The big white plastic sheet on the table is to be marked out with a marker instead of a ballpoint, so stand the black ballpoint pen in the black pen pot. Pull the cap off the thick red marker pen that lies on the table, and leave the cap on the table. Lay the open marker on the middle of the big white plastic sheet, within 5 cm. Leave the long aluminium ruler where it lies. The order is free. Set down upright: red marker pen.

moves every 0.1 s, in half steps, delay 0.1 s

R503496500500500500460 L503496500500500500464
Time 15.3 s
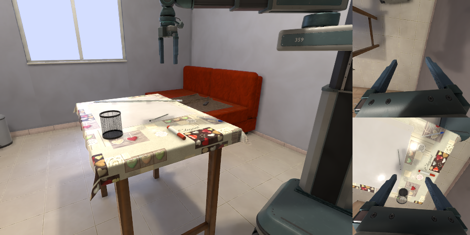C520 R490514469500600500568500427080e515451469 L577514288500600500569500427080e596451306

R501496502498500501460 L494496512500504503500
R499496506497498503460 L485496530501512504500
R500496510495498504500 L472496551502520509500
R500496513494498505460 L460496568503526510500
R498496514492498506472 L453494582503532513500
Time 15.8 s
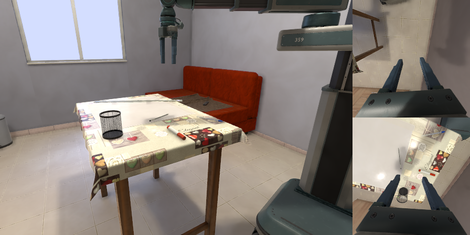C520 R489514470498600497569500428047e516451472 L571514297495600501559504419044e594451314

R497494515492498506500 L449494590504534515500
R497494515492498509500 L446492595504536515500
R498494517492498509500 L446492595504536515500
R498492520489496509500 L446492595504536515500
R496492521488496510500 L448490595504536515500
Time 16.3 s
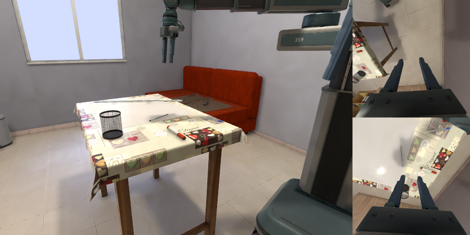C520 R488513474491599489571499429034e519451480 L557513321484598508530512405044e588451331

R495490522489496512500 L448490595503536516500
R496490524489496512500 L448490595503536516500
R495488522489496512500 L447488597504536515500
R496488524488496510500 L447488594505536516500
R496486524488496510500 L448486595504536517500
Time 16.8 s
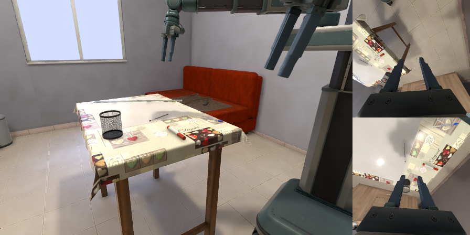C520 R486511480482596478573498432034e523451490 L542511346475595517496516401044e581451348

R496484524489496512500 L451486596503534516500
R498484522489498512500 L451486596503534516500
R498484520489498512500 L450486597503536516500
R498484520490496510500 L450486597503536516500
R498484520490496510500 L451484598503536516500
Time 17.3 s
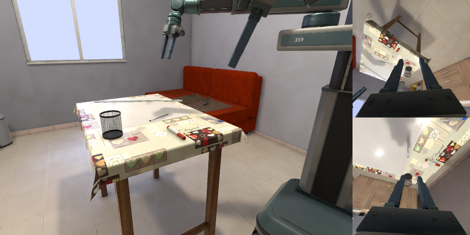C520 R485508486474591468575499434034e526451500 L529508371470591527463515408044e572451363

R498484520491498508500 L452484597504536517500
R498484517491498508500 L454484596503534516500
R498486514493498508500 L454484596503534516500
R500486516493498508500 L452482597503536516500
R500486513492498506500 L454482593503534516500
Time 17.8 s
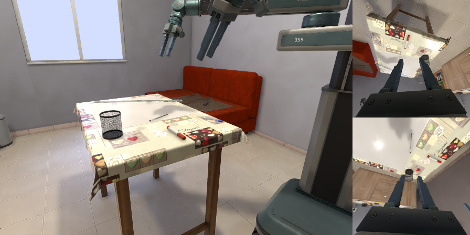C520 R484506490468587461577500436034e528451508 L516505397468586539434510425044e561451379

R499486511494498505500 L456482592503534516500
R500488510495498507500 L461484585504530515500
R500488510497498505500 L465486574503526513500
R502490506 L472488561502522512500
R503494503498500501500 L479488550502518509500
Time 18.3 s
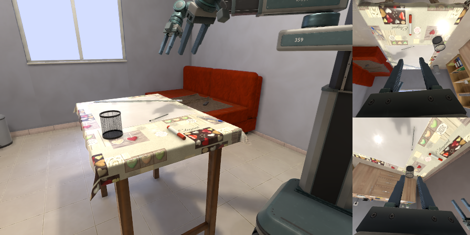C520 R483504493466583457578500437034e529451512 L505502418469582549417502445044e550451391

L488490533502512506500
hold
L503496503
L503496500
hold
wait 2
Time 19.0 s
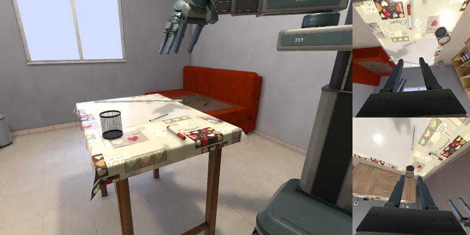C520 R483504493465583457578500437034e529451512 L503502422470581551414500449044e548451394

R503500500 L503502500
R503508500e498512501 L503508500e498512501
R503518500e498522501 L503518500e498522501
R503526500e498530501 L504526499e500530500
R504534499e500538500 L504536499e500538500
R504542499e497544500 L502542499e497544503
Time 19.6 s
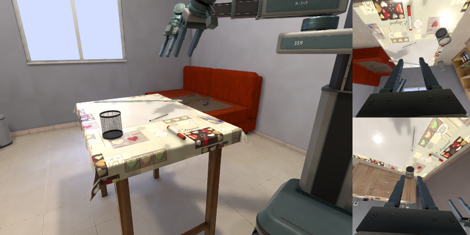C520 R483509493465583457578500437034e529457512 L503507422470581551414500449044e548457394

R503548500e496546498 L502550499e495546504
R503556500e492546496 L503556500e493546508
R503554500e495546497 L503554500e495546507
R502552499e496546498 L503552500e498546504
R502548499e497546500 L504550499e498546501
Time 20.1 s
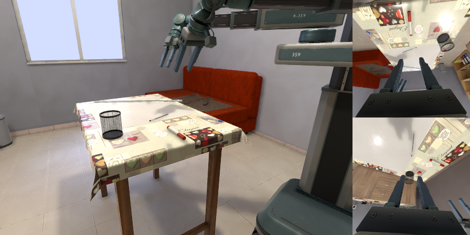C520 R483522493466584458578500437034e528470512 L503520422471582550414500449044e547470394

R503550500e497546500 L504552499e498546501
R503550500e498546501 L503550500e497546503
R503550500e497546500 L502550499e497546503
R503550500e497546500 L502550499e498546501
R503550500e497546500 L503552500e498546501
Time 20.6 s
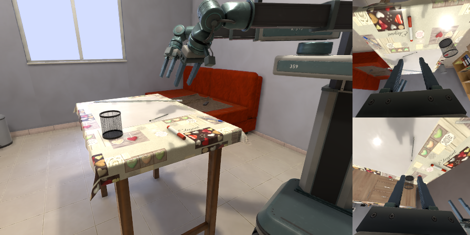C520 R483534493466584458578500437034e528482512 L503532422471582550414500449044e547482394

R503550500e497546500 L503550500e497546503
R503550500e497546500 L503552500e498546501
R503550500e497546500 L502550499e498546501
R503550500e497546500 L503552500e498546501
R503550500e497546500 L503550500e498546501
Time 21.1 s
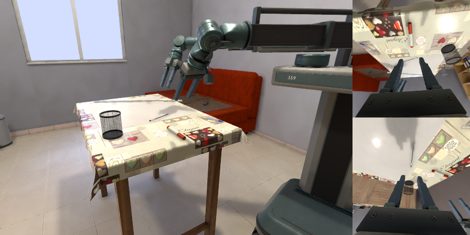C520 R483547493466584458578500437034e528495512 L503545422471582550414500449044e547495394

R502550499e497546500 L503550500e498546501
R502552499e497546500 L503552500e498546501
R503550500e498546501 L503550500e498546501
R503550500e500546500 L503550500e498546501
R503548500e500546500 L502550499e500546500
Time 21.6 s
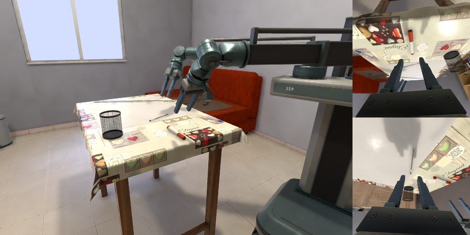C520 R483559493466584458578500437034e528507512 L503557422471582550414500449044e547507395

R502550499e499546498 L502550499e498546501
R503548500e500546500 L503550500e498546501
R503550500e497546500 L503550500e498546501
R503548500e498546501 L503548500e498546501
R503544500e500546503 L502544499e500546497
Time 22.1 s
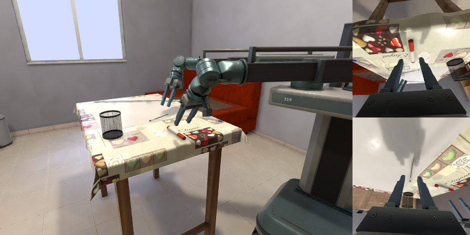C520 R483572493466584458578500437034e528520512 L503570422471582550414500449044e547520394

R503534500e504544505 L502536499e503544495
R503524500e501532504 L503524500e502532496
R503512500e498518501 L503512500e500518500
L503502500
hold
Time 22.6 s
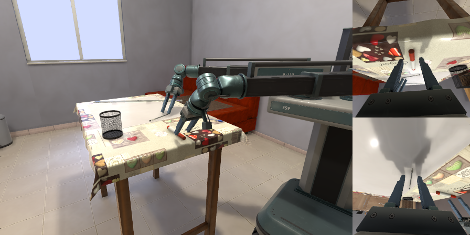C520 R483579493465583457578500437034e529527512 L503577422470580551414500449044e548527394

hold
R502498499502500499500 L503498500497500500500
R502502499505500496500 L502502499496500498500
R500506497506500495500 L502506499495500497500
R500508497508500494500 L500506497493500495500
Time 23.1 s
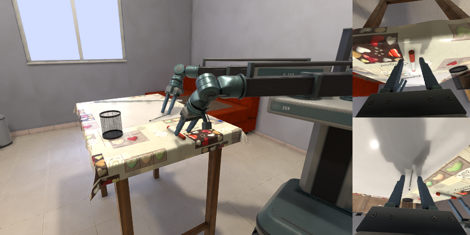C520 R483580493467585459578500437034e528527511 L503578422471582549414500449044e547527395

R502508496509500492500 L500506497492500496500
R503508497509500492500 L500506497492500496500
R502506499509500495500 L502506499492500496500
R503496500498500501500 L502496499501500502500
hold
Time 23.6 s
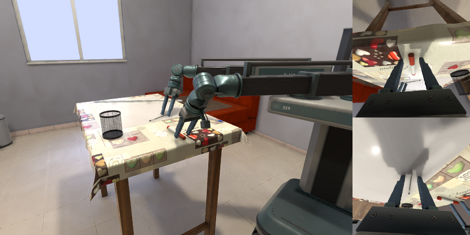C520 R483582492470588464578500437034e525526508 L503580422473585545414500449044e545526397

hold
hold
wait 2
R503494500498500501500
R503492500497500503500
hold
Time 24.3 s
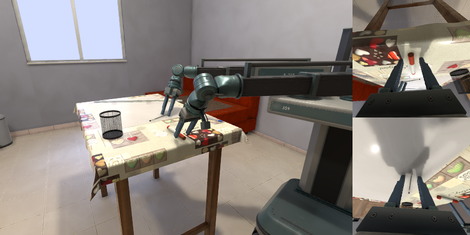C520 R483582492469587462578500437034e526527509 L503580421473584546414500449044e546527396

hold
R500494500
hold
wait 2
R504494499
hold
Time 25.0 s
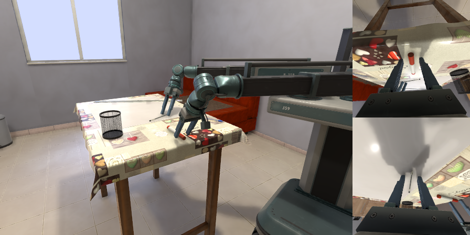C520 R483581492469587461578500437034e527527510 L503580421473584546414500449044e546527396

hold
R503494500500500500500
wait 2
R503496500500500500466 L502502499495500497460
L502508499491500495460
L500506500493500495460
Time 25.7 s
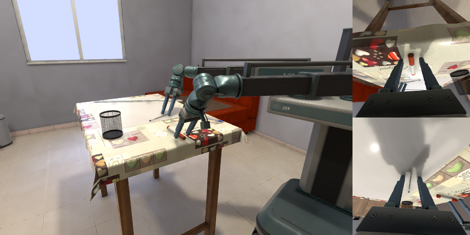C520 R483581492469587461578500437034e527527510 L503581421474586544414500449040e545527397

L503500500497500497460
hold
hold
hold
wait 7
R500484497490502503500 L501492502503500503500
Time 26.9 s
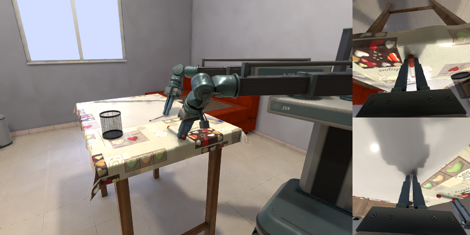C520 R483581492469587461578500437007e527527510 L503581421475587543414501449015e544527398

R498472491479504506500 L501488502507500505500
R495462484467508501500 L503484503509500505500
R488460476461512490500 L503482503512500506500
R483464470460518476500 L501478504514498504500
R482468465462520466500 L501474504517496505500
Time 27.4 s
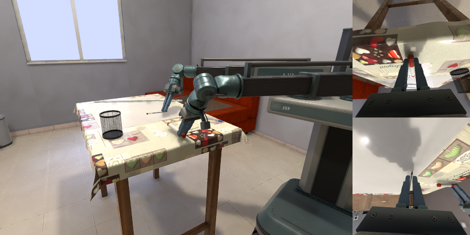C520 R480574488469575442571477433007e524527516 L503578422472582550414501449016e546527395

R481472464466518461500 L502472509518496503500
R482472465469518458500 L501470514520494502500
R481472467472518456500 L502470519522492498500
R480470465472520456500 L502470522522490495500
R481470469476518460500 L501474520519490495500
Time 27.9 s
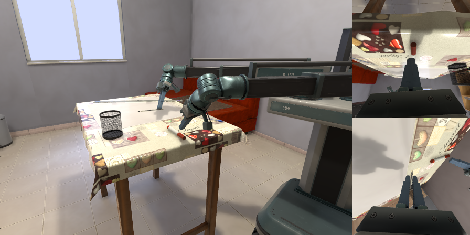C520 R475568479484566426542437435007e509527517 L503572426468572562417511445000e548527391

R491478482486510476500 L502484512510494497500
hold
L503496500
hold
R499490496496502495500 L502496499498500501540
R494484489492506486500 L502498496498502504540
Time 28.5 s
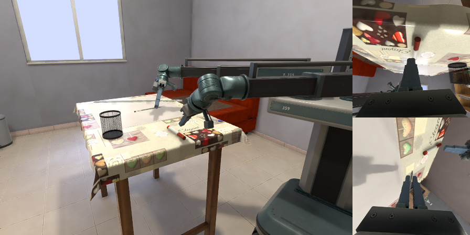C520 R473566476487562423532429438007e505527517 L502571427468570564419515443000e548527391

R488474482486510476500 L502500493495502504540
R482466474479514468500 L501502492493502503540
R479460471477518462500 L501502492492502506536
R477454468475520456500 L501500492493504508500
R474450467474520454500 L501496492495504509500
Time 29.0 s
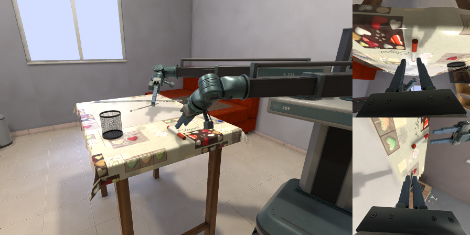C520 R469560471493552415504415448007e496527517 L502572426466571561418509444043e549527391

R471448467474518454500 L501492492496502511500
R472446469474518454500 L502494490495502509500
R471442467472518453500 L504502492493504503500
R471438467471518454500 L504508492492504499500
R471436467471516454500 L503510495490502498500
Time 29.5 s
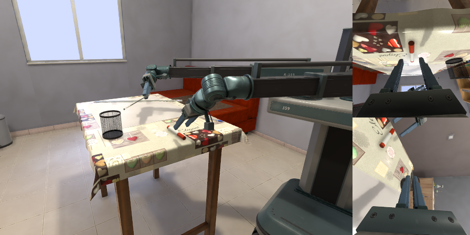C520 R461547462496532405460412472007e487527514 L502572423464572559415501447043e550527391

R469434468469516455500 L506510495492502496500
R468436469471516454500 L505510496492502496500
R467440472471516451500 L505508496492500496500
R466444474473516450500 L505506496493500495500
R466452474476514450500 L505504496
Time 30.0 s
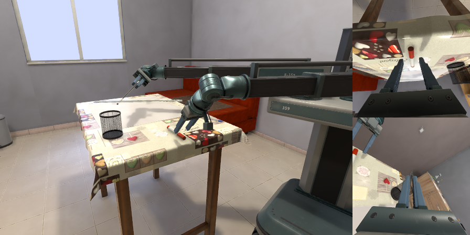C520 R452533454490509401425434501007e482527510 L503576422467578553415500447043e549527393

R464462475478514451500
R463470476481516448500
R464478475484516448500
R466486474487514452500
R469494474489512458500
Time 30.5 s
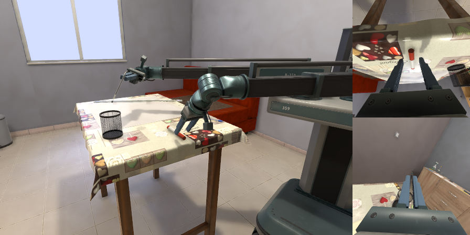C520 R442526448479498402406475521007e480527503 L503576422468579553415500448043e549527393

R474500477495510465500
R478508476499508473500
R487508480502506483500
hold
R502498499
